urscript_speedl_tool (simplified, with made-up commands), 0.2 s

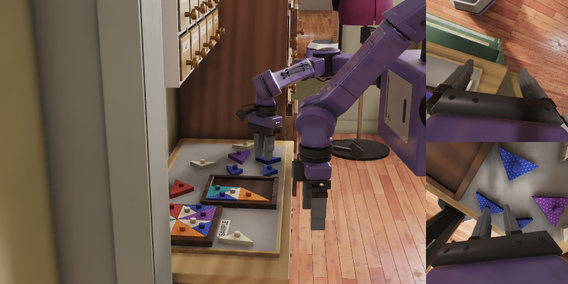R 142 600 1740, -4 100 -3, -67 0 74, 28. L 202 542 1186, 0 100 0, 2 0 -100, 94. Base. Camera 666, -1 31 95, 100 2 0

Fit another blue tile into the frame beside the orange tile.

right: speedl(in_tool([-0.165, 0.109, -0.003, 0.00, -0.11, 0.02]), a=5)
right: rq_move(179)
left: speedl(in_tool([0.000, 0.000, 0.000, 0.00, 0.00, 0.00]), a=5)
left: rq_move(0)
set_base([0.000, 0.000, 0.00])
